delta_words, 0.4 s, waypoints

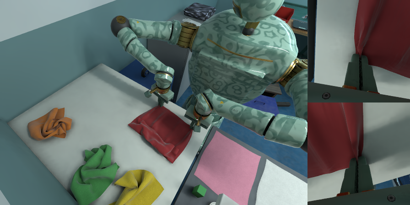R 63 612 458, 1 100 0, -72 1 70, 2. L 218 612 321, 0 100 0, -81 0 58, 2. Base. Camera 1405, 3 79 61, 100 -4 0

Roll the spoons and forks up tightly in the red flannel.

R left 13 up 25 near 11 ccw 2 open 1 L left 9 up 29 near 16 cw 6 open 1 B500500500
